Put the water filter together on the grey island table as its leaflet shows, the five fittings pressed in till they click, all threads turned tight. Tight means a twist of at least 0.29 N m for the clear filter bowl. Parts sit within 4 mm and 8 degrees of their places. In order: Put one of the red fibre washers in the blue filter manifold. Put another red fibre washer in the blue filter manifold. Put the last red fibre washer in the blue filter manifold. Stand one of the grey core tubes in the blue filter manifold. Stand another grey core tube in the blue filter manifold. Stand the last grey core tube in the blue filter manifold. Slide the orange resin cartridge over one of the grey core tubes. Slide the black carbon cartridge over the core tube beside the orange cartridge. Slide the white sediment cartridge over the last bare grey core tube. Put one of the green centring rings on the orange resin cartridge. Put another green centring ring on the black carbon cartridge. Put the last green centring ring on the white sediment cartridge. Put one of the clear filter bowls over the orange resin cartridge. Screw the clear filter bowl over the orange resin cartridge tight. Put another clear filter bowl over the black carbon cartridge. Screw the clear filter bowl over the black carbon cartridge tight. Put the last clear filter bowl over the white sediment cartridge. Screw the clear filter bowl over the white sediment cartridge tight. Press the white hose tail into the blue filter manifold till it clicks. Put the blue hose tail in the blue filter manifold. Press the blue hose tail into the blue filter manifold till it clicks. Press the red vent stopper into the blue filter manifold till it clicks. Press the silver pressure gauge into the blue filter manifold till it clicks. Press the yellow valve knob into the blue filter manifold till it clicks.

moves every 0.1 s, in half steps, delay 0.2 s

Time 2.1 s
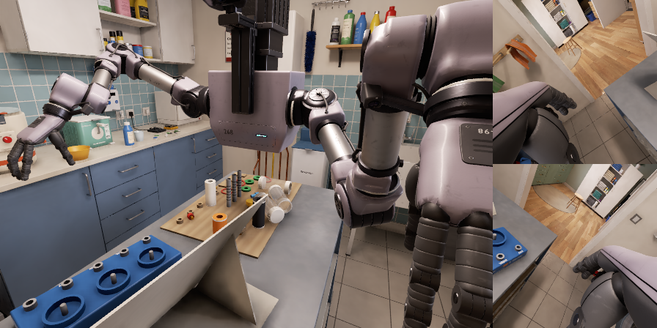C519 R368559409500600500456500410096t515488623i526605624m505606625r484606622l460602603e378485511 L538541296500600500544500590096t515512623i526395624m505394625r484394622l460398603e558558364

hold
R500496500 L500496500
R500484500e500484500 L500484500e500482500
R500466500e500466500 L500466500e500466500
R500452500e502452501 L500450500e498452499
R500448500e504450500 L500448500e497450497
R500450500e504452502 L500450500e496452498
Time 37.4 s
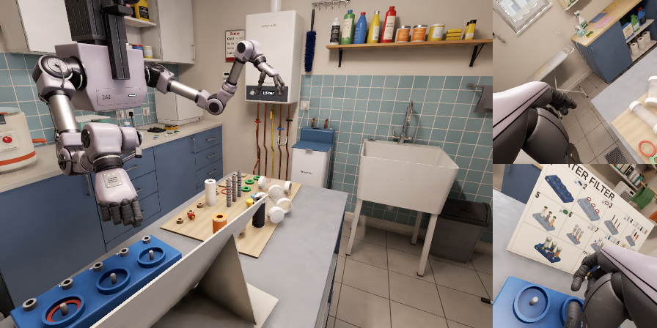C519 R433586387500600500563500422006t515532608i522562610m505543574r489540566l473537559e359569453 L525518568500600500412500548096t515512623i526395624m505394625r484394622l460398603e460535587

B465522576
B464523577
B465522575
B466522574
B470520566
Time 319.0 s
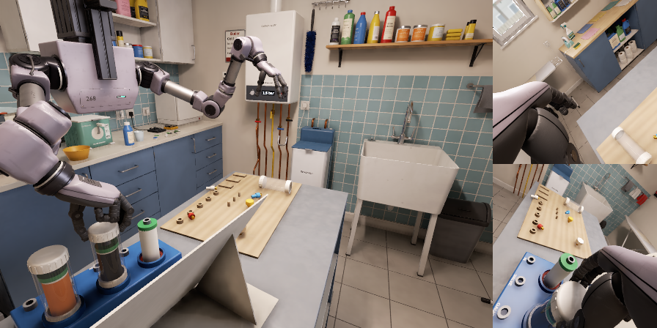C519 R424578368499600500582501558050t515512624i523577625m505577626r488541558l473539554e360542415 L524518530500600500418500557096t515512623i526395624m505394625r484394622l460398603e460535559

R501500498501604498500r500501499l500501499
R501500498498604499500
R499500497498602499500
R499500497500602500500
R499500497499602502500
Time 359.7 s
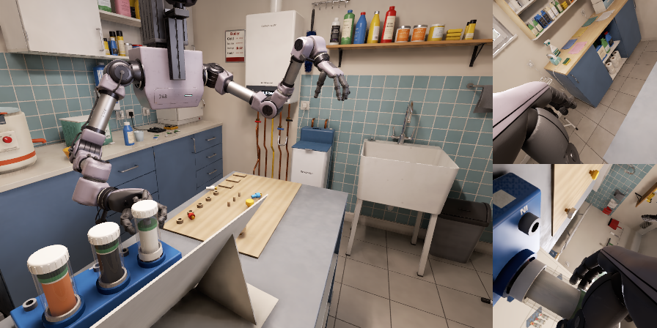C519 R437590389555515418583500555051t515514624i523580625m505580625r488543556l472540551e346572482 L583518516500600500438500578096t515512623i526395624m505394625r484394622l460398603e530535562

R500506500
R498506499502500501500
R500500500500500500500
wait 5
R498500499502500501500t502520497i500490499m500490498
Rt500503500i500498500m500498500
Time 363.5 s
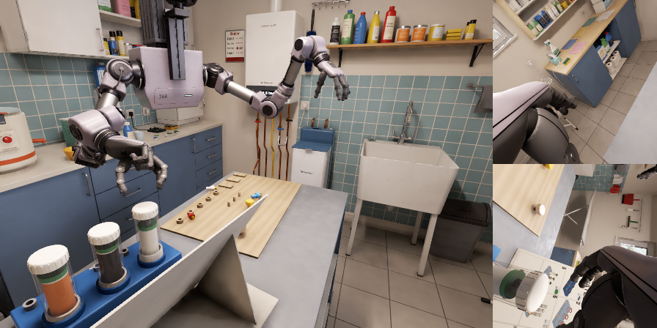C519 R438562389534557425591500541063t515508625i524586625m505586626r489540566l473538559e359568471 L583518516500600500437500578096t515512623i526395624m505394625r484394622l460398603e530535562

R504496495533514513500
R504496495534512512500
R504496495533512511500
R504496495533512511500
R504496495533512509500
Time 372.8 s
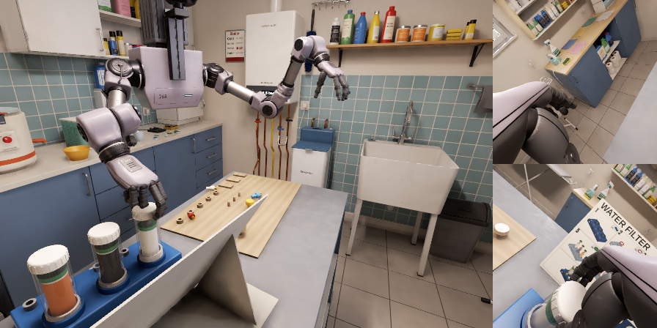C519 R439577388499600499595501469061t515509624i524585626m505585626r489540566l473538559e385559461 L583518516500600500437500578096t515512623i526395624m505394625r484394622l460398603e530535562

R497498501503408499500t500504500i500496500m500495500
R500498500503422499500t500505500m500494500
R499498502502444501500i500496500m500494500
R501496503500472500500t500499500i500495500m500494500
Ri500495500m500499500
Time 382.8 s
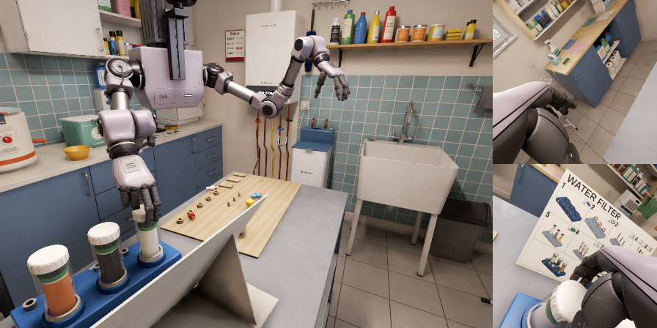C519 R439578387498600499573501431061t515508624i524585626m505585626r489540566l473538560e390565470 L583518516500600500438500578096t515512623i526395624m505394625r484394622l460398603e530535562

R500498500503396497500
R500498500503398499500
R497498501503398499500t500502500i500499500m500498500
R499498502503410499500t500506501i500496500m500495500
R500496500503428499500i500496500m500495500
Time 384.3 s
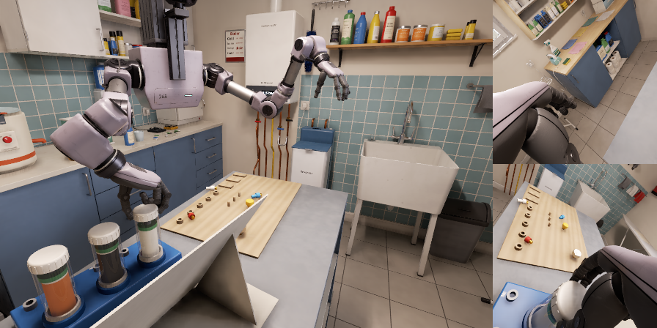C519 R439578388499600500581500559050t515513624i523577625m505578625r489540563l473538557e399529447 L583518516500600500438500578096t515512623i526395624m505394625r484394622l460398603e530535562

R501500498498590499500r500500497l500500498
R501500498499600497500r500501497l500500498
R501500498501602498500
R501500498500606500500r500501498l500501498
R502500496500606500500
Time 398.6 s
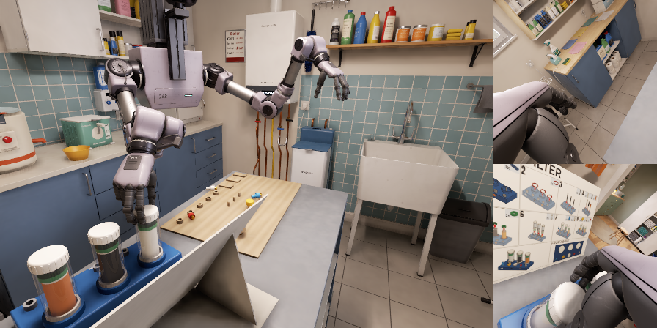C519 R439577387500600501496501400062t515508624i524585625m505585626r489540566l473538559e405563476 L583518516500600500437500578096t515512623i526395624m505394625r484394622l460398603e530535562

R500476500
R502486501
R500496500
hold
hold
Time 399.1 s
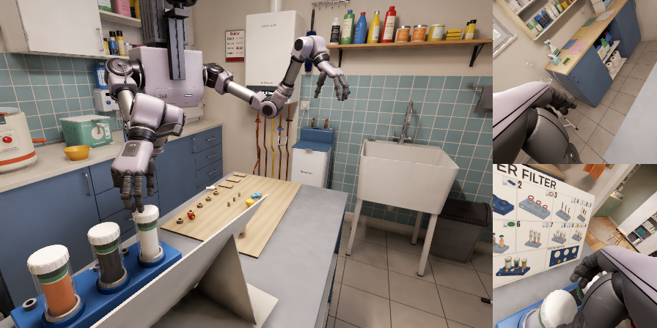C519 R439570387500600500496500400062t515508624i524585625m505585626r489540566l473538559e407561474 L583518516500600500437500578096t515512623i526395624m505394625r484394622l460398603e530535562

hold
Rt500497501i500504501m500491496
Rt500490501i501512501m500476485
Rt500483500i501516500m500462464
Rt500484498i501514498m500470457
Rt501489498i501508498m500484470
Rm500496487
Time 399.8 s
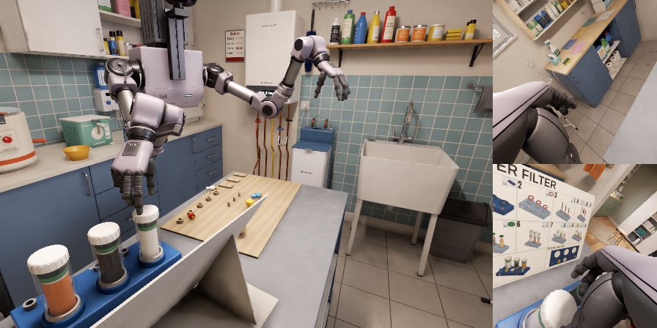C519 R439570387500600500496500400065t515499625i525597626m505559609r489540566l473538559e407561474 L583518516500600500437500578096t515512623i526395624m505394625r484394622l460398603e530535562

Rm500499494
Rm500500495
R500498500t500503501i500498500
R502492501t500506501i500494500
R503482503499494502500t499509501i499492500
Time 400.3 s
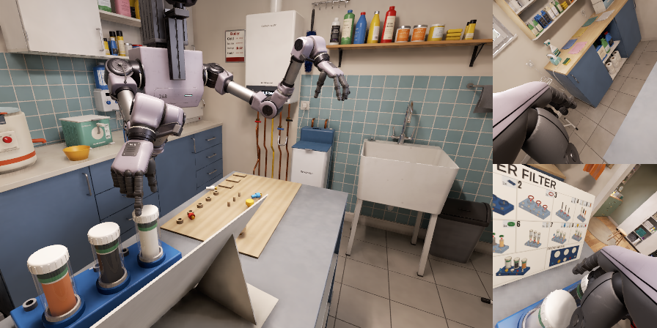C519 R439570387500600500496500400070t515488623i526603625m505543576r489540566l473538559e407561474 L583518516500600500437500578096t515512623i526395624m505394625r484394622l460398603e530535562

R507472508498488504500t499510500i499492499
R509468513499480506500t499510500i499492499
R516472518498472510500t500511500i499491500
R516482523497466512500t500511500i499490500
R519492526497464512500t500511500i499490500
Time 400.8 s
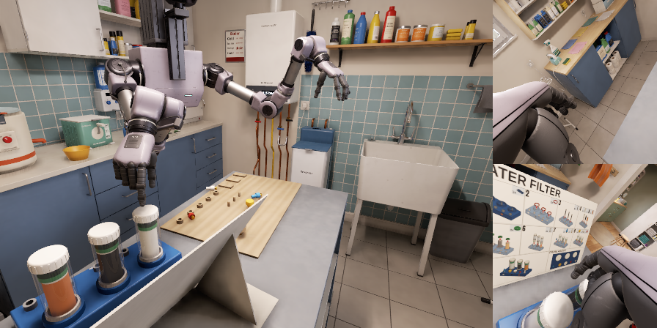C519 R440565389497600500504500400052t515500624i524591626m505543574r489540566l473538559e408560474 L583518516500600500437500578096t515512623i526395624m505394625r484394622l460398603e530535562

R517498525495464511500t500511500i499489500
R518500524493464510500t500511500i499489500
R517502525493464510500t500508500i499490500
R517502525492464512500t500507500i499495500
R519500526493464510500t501499500i500497500
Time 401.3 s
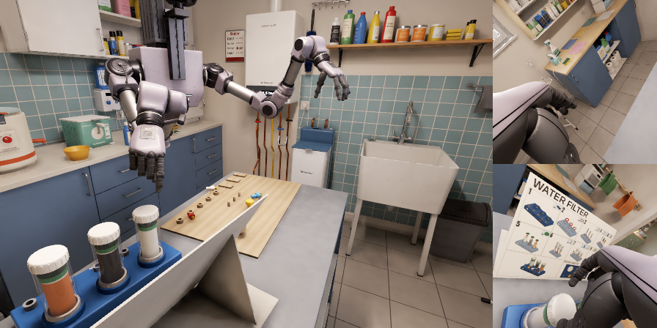C519 R444562395488599493536497407027t515517624i523574626m505543574r489540566l473538559e411561478 L583518516500600500437500578096t515512623i526395624m505394625r484394622l460398603e530535562

R517500525491464509500t501510498i499487497m500500498r500500498l500500499
R515500525491466509500t500501500i500499500m500501500r500499500l500499500
R516502527490464507500t500501500i500499500m500500501r500500501
R517502525490464507500t500499501i501507501m500500501r500500501l500500501
R517502525490464507500
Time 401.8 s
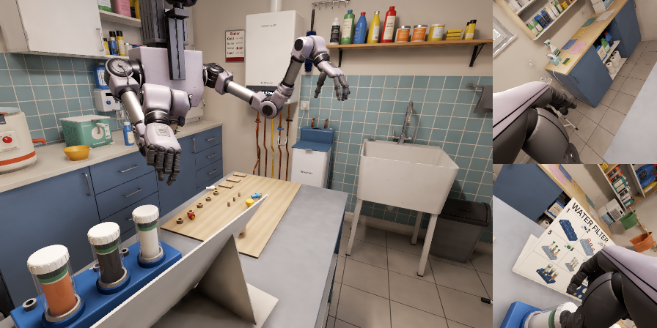C519 R449562401483596480564496423012t515526623i522562624m505543573r489540565l473538559e413564485 L583518516500600500438500578096t515512623i526395624m505394625r484394622l460398603e530535562

R516500527490464507500t500501500i500502500
R514500526489464506500
R515500525489466504500
R513502524490468502500
R511500518490474502500
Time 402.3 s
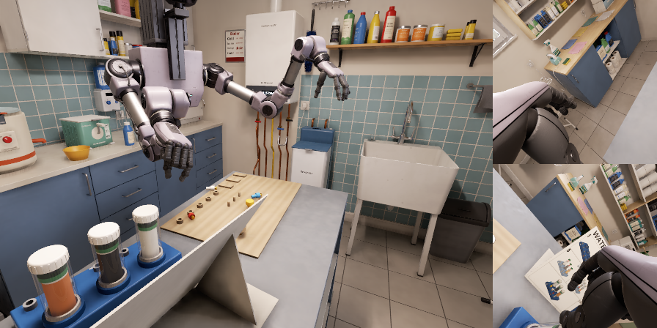C519 R453562407486593465586494449016t515525624i522568625m505543574r489540566l473538560e413567491 L583518516500600500438500578096t515512623i526395624m505394625r484394622l460398603e530535562

R507502514493480501500
R505502509497488501500
R501500503
hold
hold
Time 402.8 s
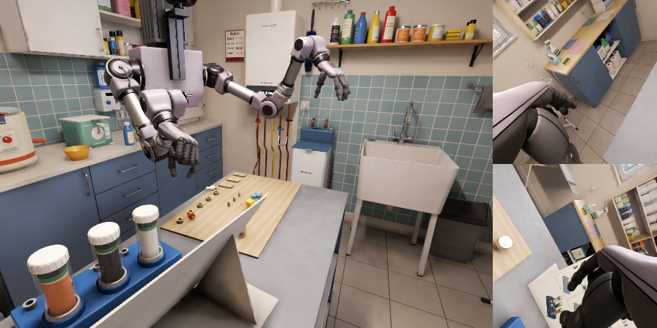C519 R456562411493590456595493469016t515525624i522568625m505543574r489540566l473538560e412570494 L583518516500600500438500578096t515512623i526395624m505394625r484394622l460398603e530535562

hold
B499499502
B493497510
B483492522
B473487536
B465482548
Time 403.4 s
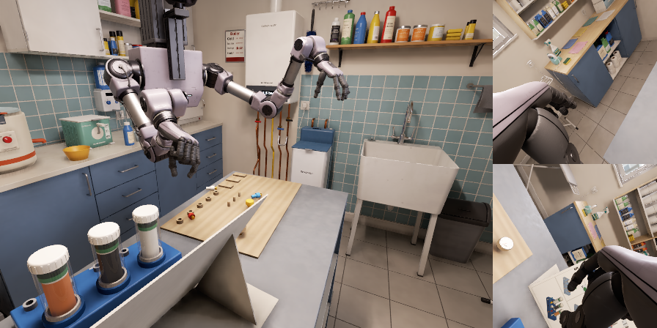C519 R457562412493590457595493470016t515525624i522568625m505543574r489540566l473538560e412569495 L582518518500600500437500577096t515512623i526395624m505394625r484394622l460398603e529535564

B457478558
B451474566
B447471573
B444469578
B443468579
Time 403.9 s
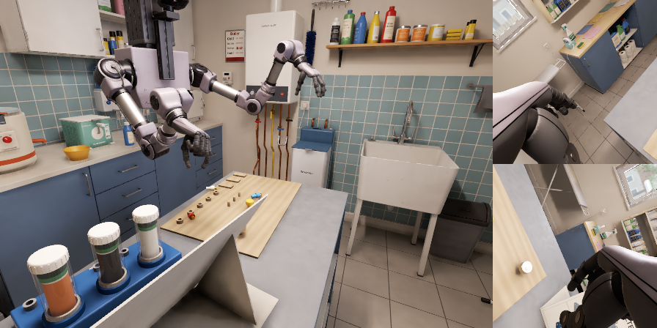C519 R463562432501590456599493487016t515525624i522568625m505543574r489540566l473538560e405569505 L568518558500600500424500565096t515512623i526395624m505394625r484394622l460398603e507535594

B444469577
B446470574
B450473569
B457477560
B464481550
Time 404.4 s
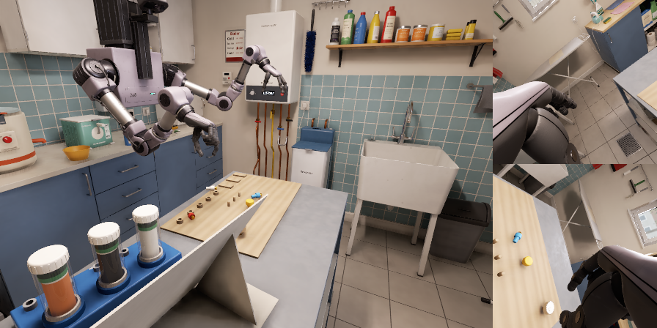C519 R466562463513590458599493516016t515525624i522568625m505543574r489540566l473538560e390569517 L531518614500600500409500541096t515512623i526395624m505394625r484394622l460398603e463535631

B472486538
B481491526
B491496512
hold
hold
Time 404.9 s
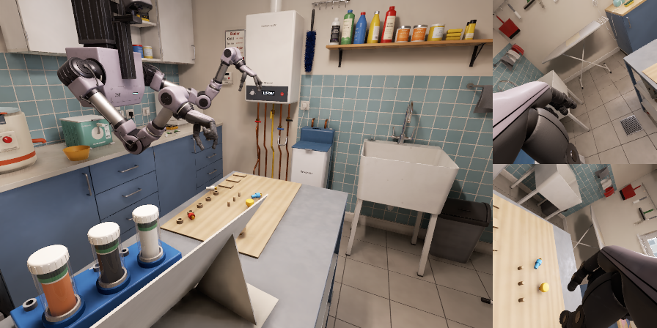C519 R464562482520590461595493532016t515525624i522568625m505543574r489540566l473538560e380569522 L503518642500600500403500525096t515512623i526395624m505394625r484394622l460398603e433535647

hold
hold
R499500502498496499500
R499500506496492498500
R498500514495484497500
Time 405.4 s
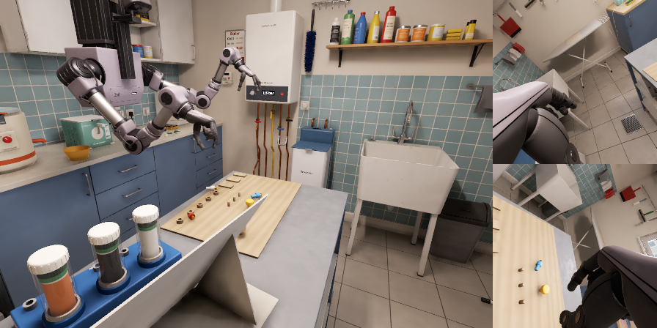C519 R464562482520590461594493532016t515525624i522568625m505543574r489540566l473538560e379569522 L503518642500600500403500525096t515512623i526395624m505394625r484394622l460398603e433535647

R497502521494476495500
R496502522492470494500
R494502523492468494500
R494500526493466492500
R494502526493466492500
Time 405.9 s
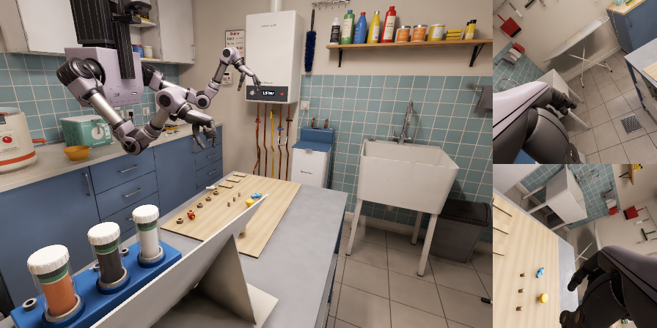C519 R464562486530587460587492548016t515525624i522568625m505543574r489540566l473538560e377571523 L502518642500600500403500525096t515512623i526395624m505394625r484394622l460398603e432535647

R495502524493466490500
R495502524493464490500
R494502523493466490500
R495500524496466489500
R495500524496466489500
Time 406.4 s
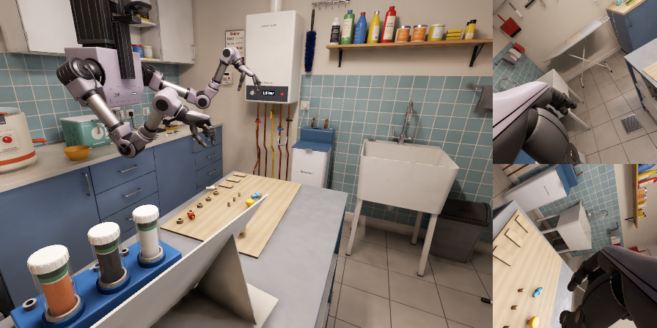C519 R463562493548581466567490573016t515525624i522568625m505543574r489540566l473538560e372574521 L502518642500600500403500525096t515512623i526395624m505394625r484394622l460398603e432535647

R495504524496464489500
R495514524496464489500
R496526522499466488500
R496550522499466488500
R496574522499466488500
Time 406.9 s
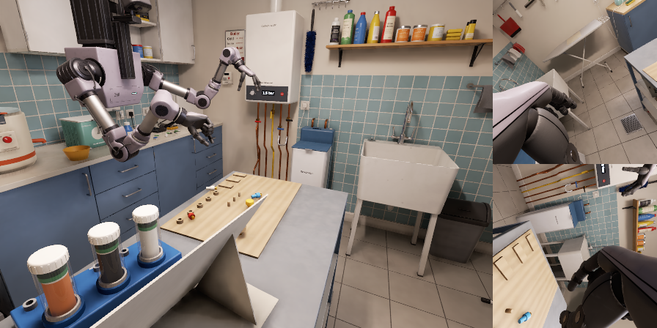C519 R463563500564574480540489591016t515525624i522568625m505543574r489540566l473538560e367577514 L502518642500600500403500525096t515512623i526395624m505394625r484394622l460398603e432535647

R496592522501466487500
R497600521501466487500
R496604518501468489500
R497604516502472490500
R498596514502480492500
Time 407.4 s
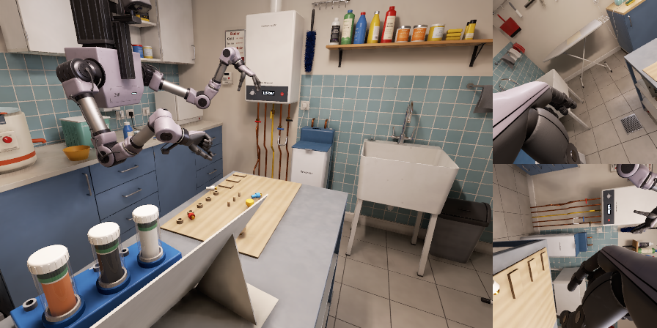C519 R462583507575566502509487599016t515525624i522568625m505543574r489540566l473538560e356580507 L502518642500600500403500525096t515512623i526395624m505394625r484394622l460398603e432535647

R498584508500486496500
R499562506501492498500
R500536500
R500518500
hold
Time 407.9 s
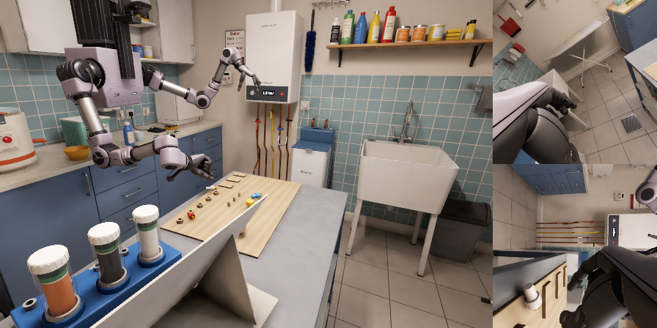C519 R462605511577562515492486599016t515525624i522568625m505543574r489540566l473538560e353581505 L502518642500600500403500525096t515512623i526395624m505394625r484394622l460398603e432535647

hold
hold
R500504500499506497500
R498510499500512496500
R498522499501518494500
